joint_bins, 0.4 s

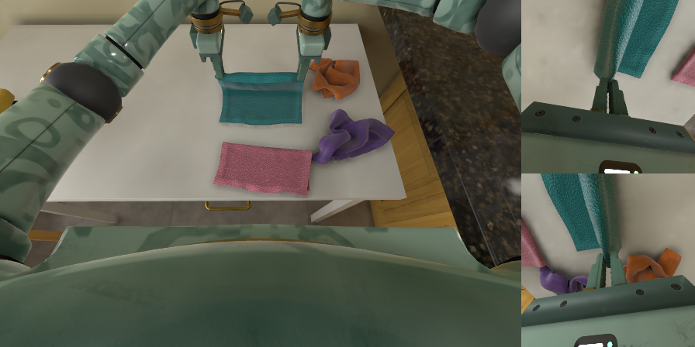R joints 101 16 -106 65 -109 92 -70, 599 -112 890, 0 0 -100, 100 0 0, 9. L joints 75 11 -54 62 101 -129 -4, 605 114 890, 0 -1 -100, -100 0 0, 5. Torso joints 283. Base. Head 0 69. Camera 144 0 1292, 36 0 -93, 0 -100 0

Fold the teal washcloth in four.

125 129 128 130 127 125 131 12 125 129 127 130 126 130 128 11 128 128 128 128 128 128
